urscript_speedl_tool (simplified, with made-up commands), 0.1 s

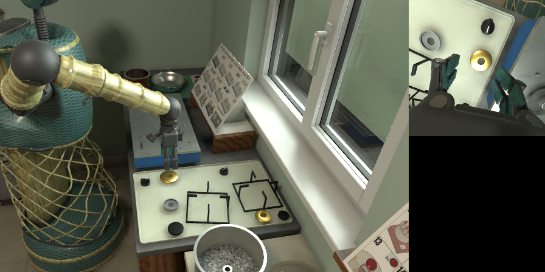R -91 883 1103, 0 100 1, -22 -1 97, 78. Base. Camera 1006, 3 57 82, 100 -5 0

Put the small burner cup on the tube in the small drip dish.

speedl(in_tool([0.022, -0.267, 0.034, 0.00, 0.00, 0.00]), a=5)
rq_move(77)
set_base([0.000, 0.000, 0.00])
